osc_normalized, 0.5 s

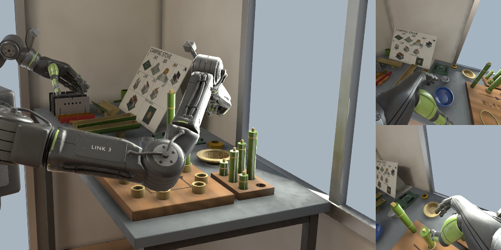R 618 -166 209, 0 63 -77, 100 -3 -3, 40, tips 15 19 124, 23 74 125, 6 75 125, -10 40 67, -21 39 59. L 449 250 216, 17 -68 -71, -97 -25 1, 96, tips 15 12 123, 21 -106 124, 4 -106 125, -13 -107 122, -28 -104 102. Base. Camera -388 -1268 582, 63 73 -27, 76 -65 2

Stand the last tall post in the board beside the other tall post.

[0.390, -0.517, 0.018, 0.029, -0.047, -0.235, 0.16, 0.000, 0.000, 0.000, 0.000, 0.000, 0.000, 0.007, -0.005, 0.000, 0.000, -0.001, -0.007, 0.000, 0.000, 0.000, -0.001, -0.002, 0.001, 0.000, 0.000, 0.000, -1.00, 0.000, 0.000, 0.000, 0.000, 0.000, 0.000, 0.000, 0.000, 0.000, 0.000, 0.000, 0.000, 0.000, 0.000, 0.000, 0.000, 0.000, 0.000]
